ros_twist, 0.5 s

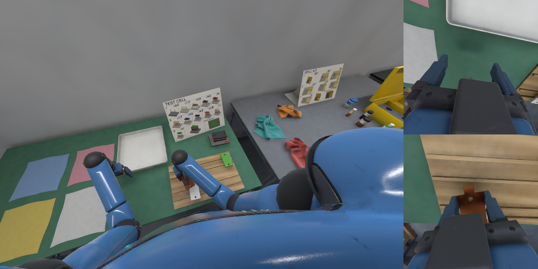R 381 -5 870, -4 0 -100, 20 -98 -1, 56. L 465 336 907, 0 0 -100, -1 -100 0, 94. Base. Head -17 54. Camera 100 -22 1657, 55 -17 -81, -30 -95 0

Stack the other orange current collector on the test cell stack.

right_twist: {linear: {x: 0.062, y: -0.089, z: 0.048}, angular: {x: 0.03, y: -0.03, z: 0.41}}
right_gripper: {position: 0.053}
left_twist: {linear: {x: 0.000, y: 0.000, z: 0.000}, angular: {x: 0.00, y: 0.00, z: 0.00}}
left_gripper: {position: 0.094}
cmd_vel: {linear: {x: 0.000, y: 0.000}, angular: {z: 0.000}}
head: {pan: 0.00, tilt: 0.00}
